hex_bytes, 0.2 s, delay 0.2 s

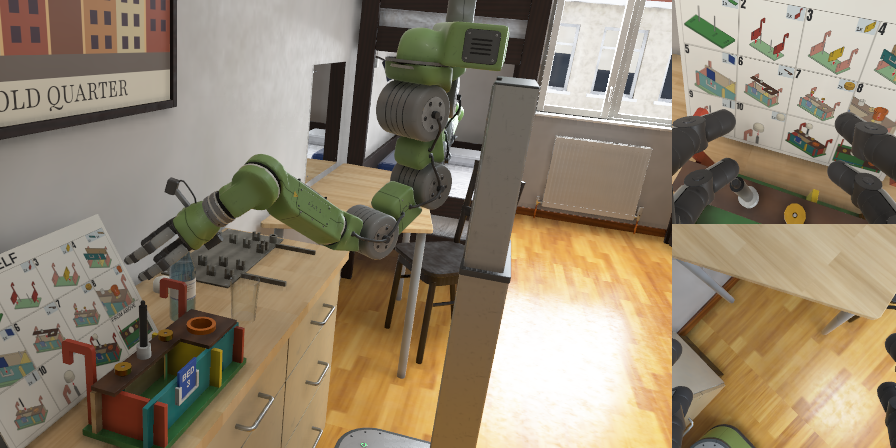R 349 461 2102, -25 90 36, 87 5 48, 126, tips 18 -74 147, 18 74 147, -18 74 147, -18 -74 147. L -301 416 964, -78 63 2, 2 0 100, 64, tips 19 40 147, 18 -39 147, -18 -39 147, -18 39 147. Base. Camera 686, 3 32 95, 100 -9 0

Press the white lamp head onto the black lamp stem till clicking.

8027FE803800800800000800800800800800800800800800800800800894A108FA7C67338217BB800800800800800800800800800800800800800800800
